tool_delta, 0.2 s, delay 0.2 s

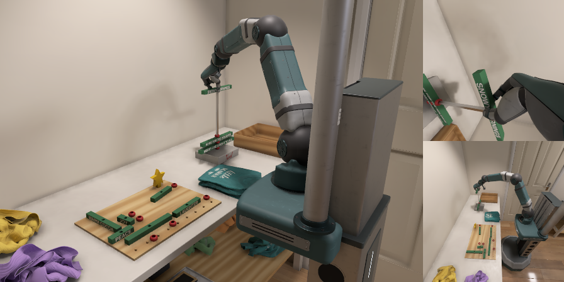R 14 294 1528, 31 84 44, -83 2 56, 7, tips 15 31 124, 15 61 125, 7 45 62. Base. Camera 1371, 0 33 94, 100 0 0

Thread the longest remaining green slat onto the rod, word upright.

R508501512501501500493t501511497i502489496 B500500500
